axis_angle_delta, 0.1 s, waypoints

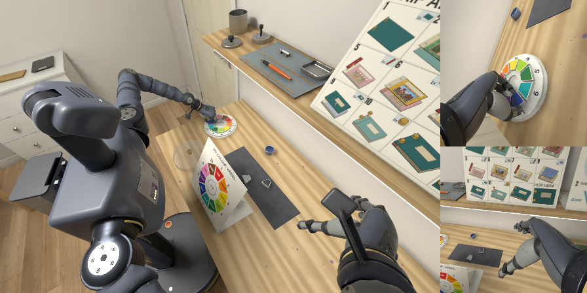R 526 -257 526, -8 57 -82, 99 15 0, 96, tips 15 -12 123, 21 106 124, 4 106 125, -13 107 122, -28 104 102. L 373 566 32, 7 20 -98, -92 39 1, 18, tips 15 -23 124, 15 -68 125, 7 -45 63, -10 -43 56, -22 -42 51. Camera 331 -354 915, 5 63 -78, 98 -20 -10

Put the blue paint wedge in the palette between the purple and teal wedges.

right position: 0.0 0.0 0.0; rotation: 0.90 0.43 0.10 0.4; thumb: 0.0 0.0 0.0
left position: 0.1 -0.1 0.0; rotation: -0.30 -0.95 0.00 0.6; gripper: 0.4; thumb: 0.2 -1.3 -0.3; index: 0.1 1.0 -0.2; middle: 0.0 0.0 0.0; ring: 0.0 0.0 0.0; little: 0.0 0.0 0.0
